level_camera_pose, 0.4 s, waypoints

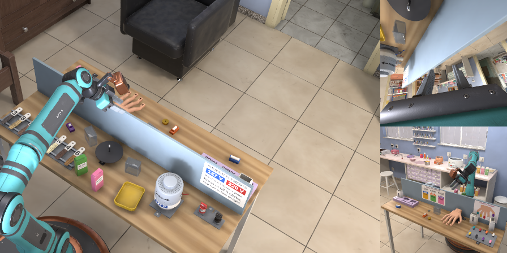R -104 1343 1254, 68 71 19, -27 1 96, 44. Base. Camera 1583, 10 75 66, 99 -13 0
R474836563568571519473501596044 B500500500

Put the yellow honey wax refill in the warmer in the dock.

R436844578560571537448500585044
